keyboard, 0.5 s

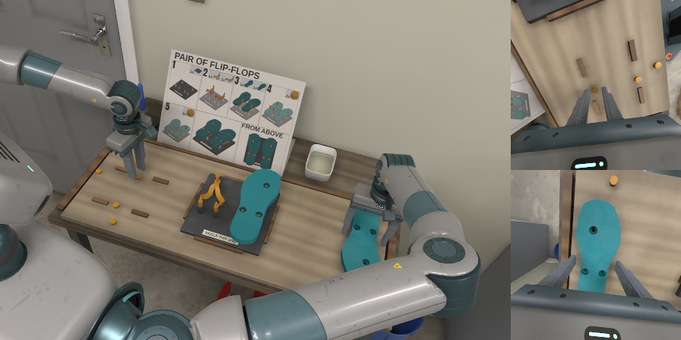R 373 927 651, 0 100 0, -95 0 30, 95. L -263 921 831, 0 100 0, -45 0 -89, 30. Base. Camera 978, 6 73 68, 100 -9 0

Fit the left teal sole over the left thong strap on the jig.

R> f10
